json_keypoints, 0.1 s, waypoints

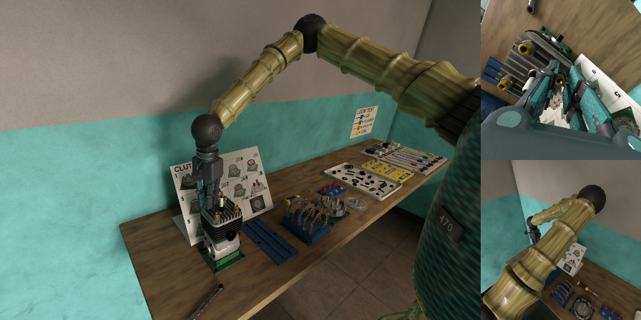R 683 -217 225, 0 0 -100, 95 -31 0, 18. Base. Camera 453 347 642, 21 -89 -41, -97 -24 4
{"arm": {"points": [682.4, -217.0, 344.7, 664.7, -211.4, 224.7, 700.6, -223.2, 224.7]}, "base": [0.0, 0.0, 0.000]}

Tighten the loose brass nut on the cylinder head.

{"arm": {"points": [682.1, -217.2, 350.2, 664.5, -223.4, 230.2, 700.2, -211.1, 230.2]}}
